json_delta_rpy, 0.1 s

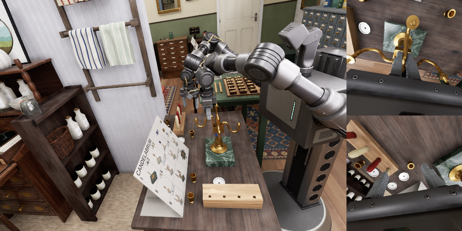R 498 -340 203, 0 0 -100, -73 68 0, 76. L 468 -85 261, -4 2 -100, -33 -94 -1, 11. Base. Camera 728 692 780, -9 -85 -51, -97 19 -15

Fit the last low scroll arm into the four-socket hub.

{"left": {"position": {"x": 0.6, "y": -0.4, "z": -2.2}, "grip": 0.00}}
